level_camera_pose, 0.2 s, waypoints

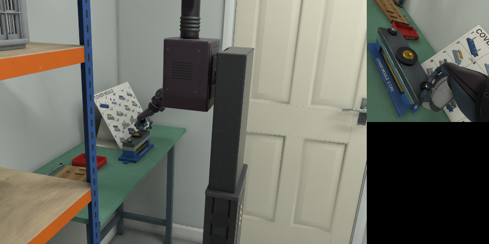R -182 571 1682, 1 100 1, -99 1 -13, 10, tips 15 23 90, 15 56 91, 6 36 62, -8 34 55, -18 33 48. Base. Camera 663, 1 30 96, 100 -4 0
R454643670501600501401501487010t500500500i500500500m500500500r500500500l500500500 B500500500

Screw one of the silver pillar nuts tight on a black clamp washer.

R454643670501600501412501453004t500505500i500495500r500500501l500500502
